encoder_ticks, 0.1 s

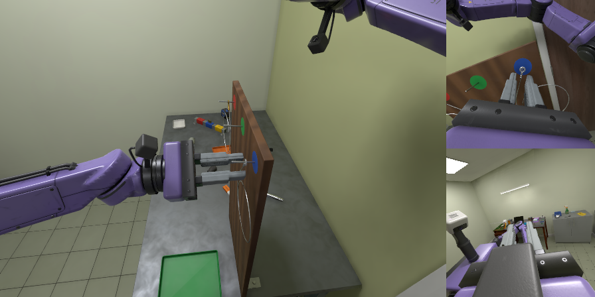R joints 159 35 26 70 92 -109 -40, 478 -173 798, -15 98 13, 98 16 -8, 26. L joints 110 38 79 115 35 -29 53, 383 -120 531, -17 -99 0, -84 14 -52, 20. Torso joints 819. Base. Camera 133 -24 787, 75 -21 -63, -27 -96 0
3852,2444,2338,2841,3096,805,1590,26,3303,2478,2941,3358,2448,1716,2646,20,819,0,0,2048

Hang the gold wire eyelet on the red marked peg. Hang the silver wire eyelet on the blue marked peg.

3853,2443,2338,2842,3096,807,1589,26,3333,2565,2903,3382,2437,1637,2694,20,819,0,0,2048
